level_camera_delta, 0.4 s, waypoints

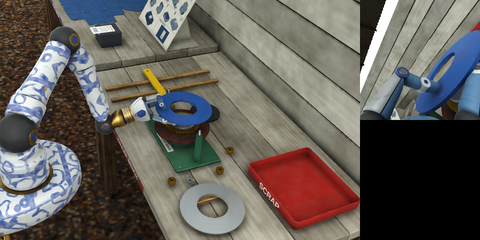R 19 859 1252, 91 -33 25, 32 94 9, 130, tips 0 27 103, 74 61 139, -75 61 139. Base. Camera 1063, 4 61 79, 100 -6 0

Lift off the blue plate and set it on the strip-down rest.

R500458499502500495485t500506476i495479509m505478509 B500500500
